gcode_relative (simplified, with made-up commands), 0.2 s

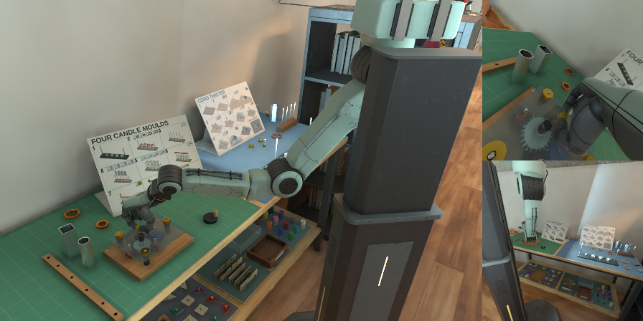R 117 694 59, 2 3 -100, 61 79 4, 3, tips 22 40 128, 25 69 130, 8 54 76, -14 51 68. Base. Camera -835 509 821, 87 -13 -47, -14 -99 3

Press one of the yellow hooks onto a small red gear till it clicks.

G91 G1 X0.0 Y0.0 Z0.0 A0.0 B0.0 C0.0 S0.0
